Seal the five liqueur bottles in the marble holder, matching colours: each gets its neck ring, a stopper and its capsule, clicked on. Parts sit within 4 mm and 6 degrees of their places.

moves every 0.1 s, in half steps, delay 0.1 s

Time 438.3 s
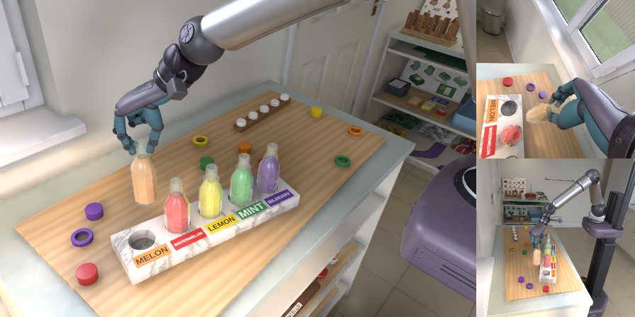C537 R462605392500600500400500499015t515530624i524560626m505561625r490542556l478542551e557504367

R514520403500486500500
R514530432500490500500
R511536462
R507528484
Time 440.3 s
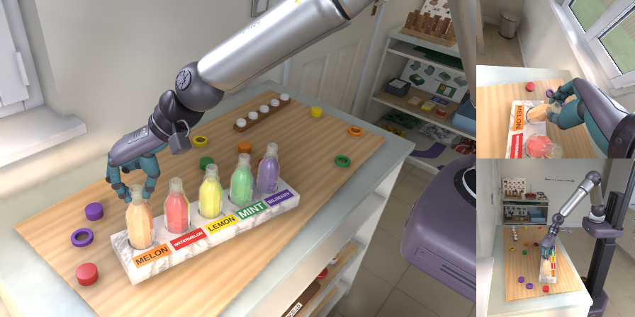C537 R463618378500600500400500492015t515530624i524560626m505561625r490543556l478542551e554507367

R504512500
R503510501
R502508499
R502506499
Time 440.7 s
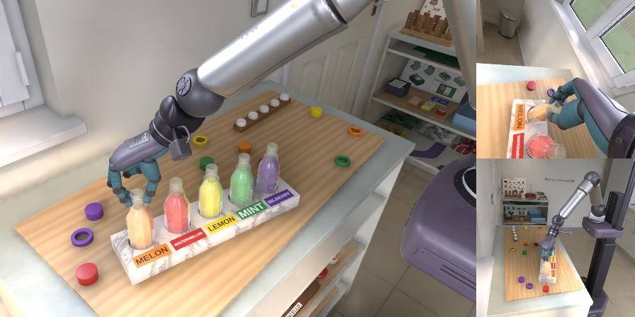C537 R463620378500600500400500492015t515530624i524560626m505561625r490543556l478542551e553508368

hold
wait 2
Rt501513497i499493498m500495498
R504496500t500501500i500499500m500499500
R504494500t500498500i500502500m500502500
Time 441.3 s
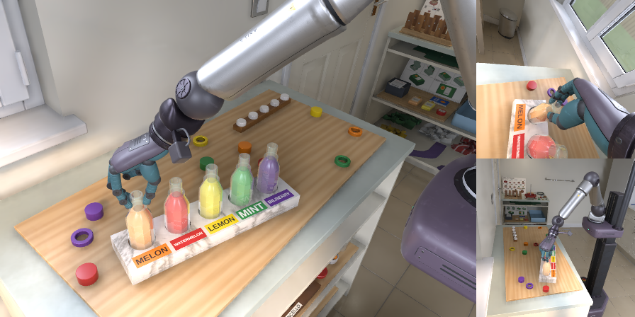C537 R463621378500600500400500492016t515530625i524560626m505561625r490543556l478542551e552509368

R503488501t500497500i500504500m500504500
R503470501t500492499i500511499m500509499r500499502l500499501e509488492
R500454504t500480499i499522499m500521499r500499504l500499504
R489458522i499521500m501521500r500498507l500499503
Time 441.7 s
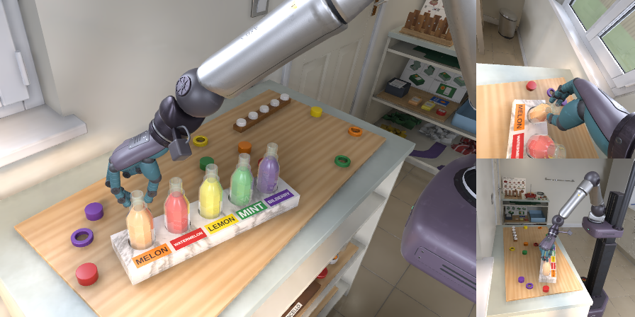C537 R463618378500600500400500492029t515524624i524568626m505568625r490542557l478541551e554507367

R474478540t500487500i499514500m501514500r500499506l501499505
R451516548r500500504l500500503
R431548544500502500500t500499500r500500502l500500503
R415574528500506500500r500500502l500500502
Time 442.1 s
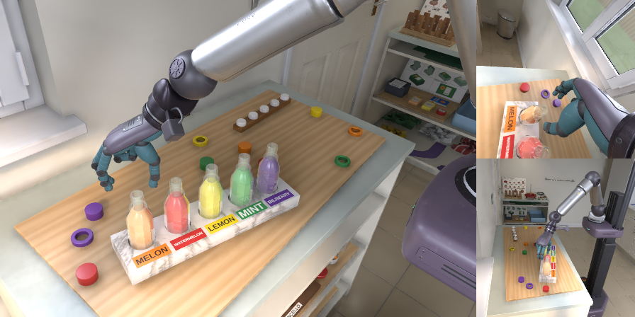C537 R457616384500600500400500492064t515507624i523586626m506586625r490541563l478540557e549512368

R406588509500508500500r500500502e422614496
R406596491501510502500r500500502
R411598484501510502500l500499501
R426596482
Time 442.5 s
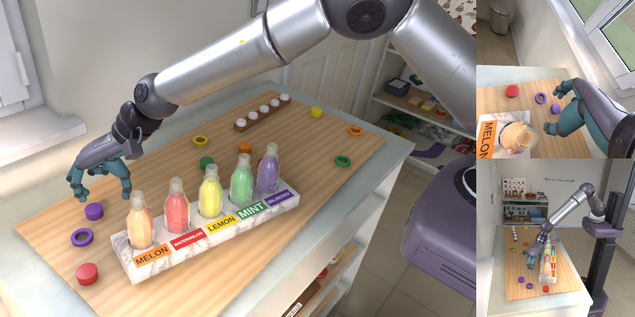C537 R441631386501600500400501496063t515508624i523586626m506586625r490541566l478540558e536533366

R443590484499506503500
R465574490l501500501
R483554494
R495530498501502502500
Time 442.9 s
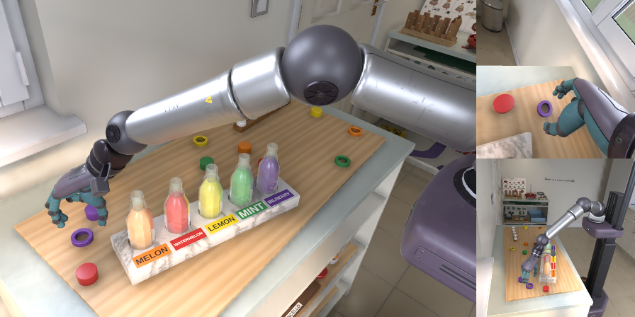C537 R431647384501600500400501499063t515508624i523586626m506586625r490541566l479539559e530549364

hold
hold
hold
hold
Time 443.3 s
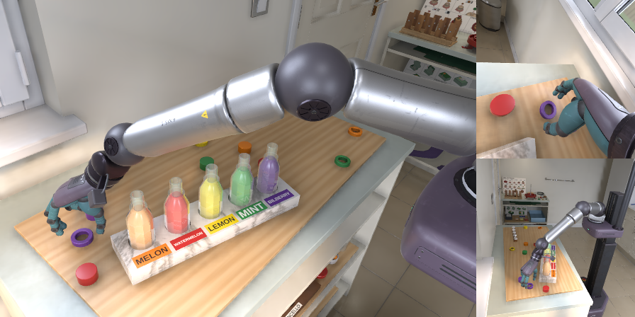C537 R430649384500600500400500500063t515508624i523586626m506586625r490541566l479539560e530551364

R503504501t500506500i500496500m500495500
R503512501
R503520501i500496500m500495500
R504522500t500504500i500495500m500495500
R504518500t500504500m500495500
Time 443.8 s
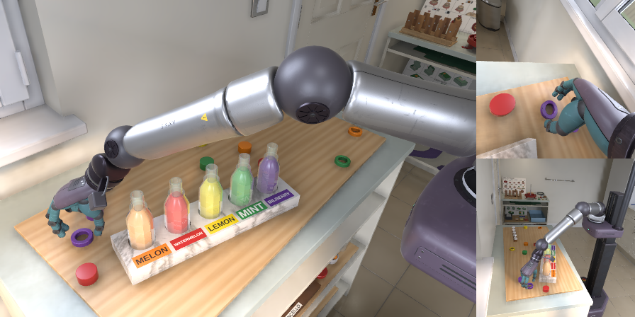C537 R430652384500600500400500500053t515513624i523582626m506581625r490541566l479539560e529553364

R504512500t500504500i500495500m500495500
R503506501t500504500i500495500m500495500
Rt500504500i500495500m500495500
Ri500494500m500495500
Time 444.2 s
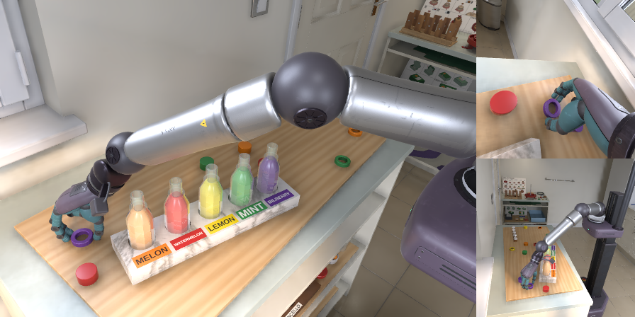C537 R430654384500600500400500500042t515518624i523576626m506574625r490541566l479539560e529555365

Rt500499500i500494500m500498500
Rt501500500i500499500
Rt501508499i500498499m500497499r500500499l500500499
Rt501516497i500495498m500494498r500500497l500500497
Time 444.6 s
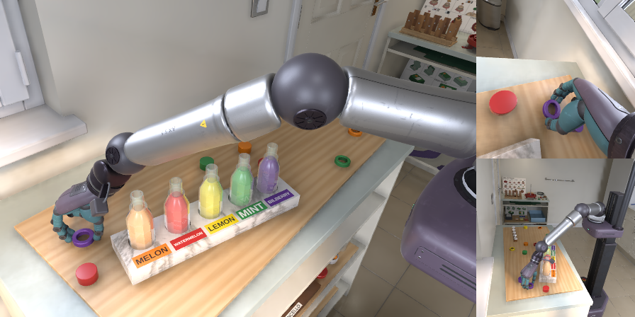C537 R430654384500600500400500500040t515517624i524572626m506572625r490541566l479539560e529555365

Rt501514498
Ri499493499m500493498r500500497l501500497
Rr500500497l501501498
R505486502t501513498l501501498
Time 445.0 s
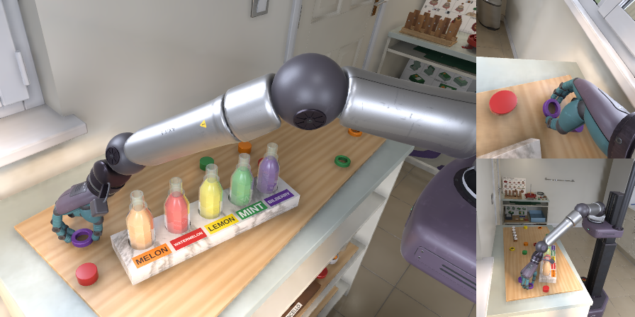C537 R430654384500600500400500500037t515520624i524572625m506571625r490540563l479539556e529555365

R511464503t501514498i499493499r500500497l500500498e506468503
R527438512500502500500l500500498e515434506
R552422528500506500500t501515497m500493498r500500497l500500498
R578418541500508500500i499492498l500501498
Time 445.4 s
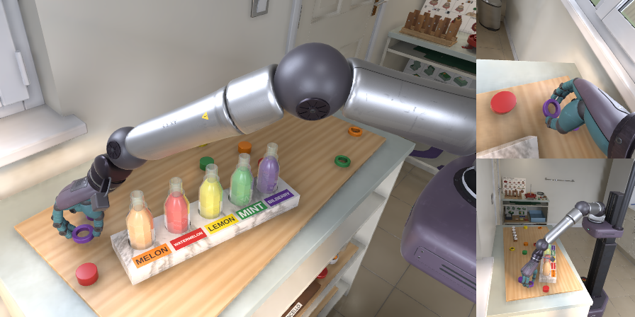C537 R432648385500600500400500501037t515520624i524572626m506571625r490540560l479540554e531545365

R599422549500510500500r500501498l500501498
R608428553500510500500t501517497i499491498m500492498r500501498
R615434557500510500500t501518496l500501499e566390552
R616438558500510500500r499501499e571400556
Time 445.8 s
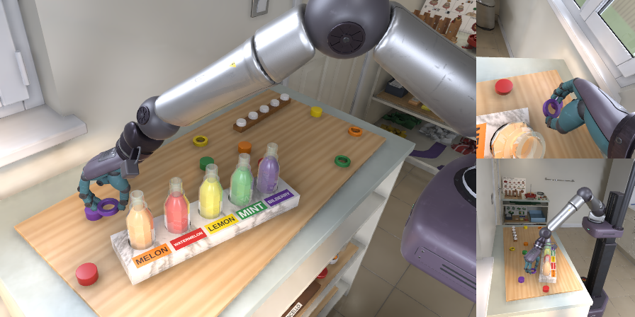C537 R448635393499600500400499507037t515520624i524572625m506571625r490541557l479541552e541523372

R617440560499512498500e577408555
R618442557499512498500e579416547
R618442557499512498500m500491497r500502499e584422542
R618444555500512500500e588428538
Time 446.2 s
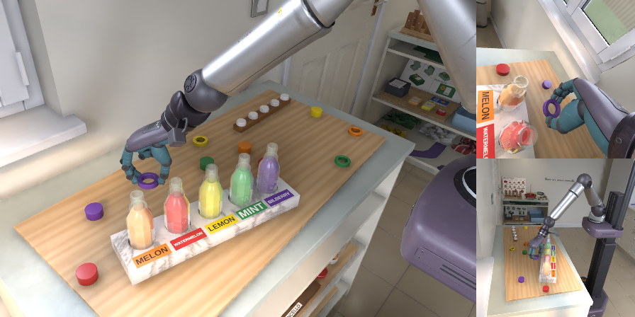C537 R468625403499600500401499514036t515520624i524572625m506571625r490542557l478542551e555508382

R620446554500512500500e592432533
R623448550499512498500e594438525
R627450545499512498500e598442518
R629454542499512498500
